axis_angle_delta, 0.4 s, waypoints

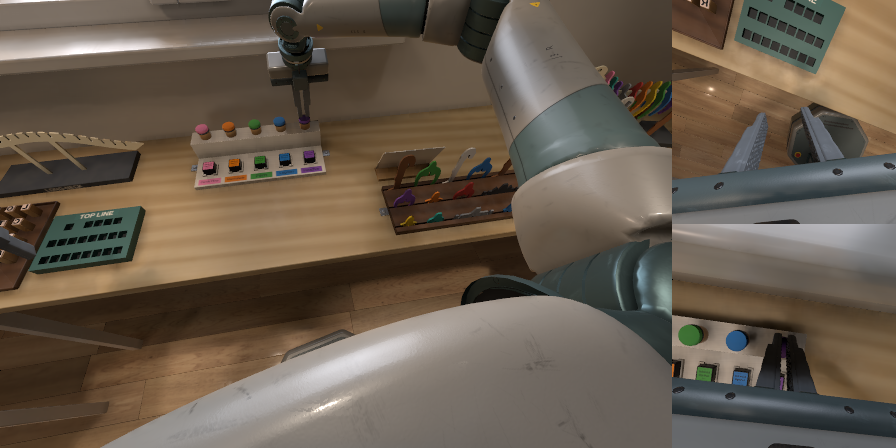R 746 -165 113, 29 -7 -95, -20 -98 1, 8. L 445 398 186, 0 0 -100, 32 -95 0, 50. Base. Camera 119 -23 548, 49 -19 -85, -35 -94 0

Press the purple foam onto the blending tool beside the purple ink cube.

right position: 0.0 0.0 -1.2; gripper: 0.9
left position: 0.0 0.0 0.0
base: 0.0 0.0 0.0
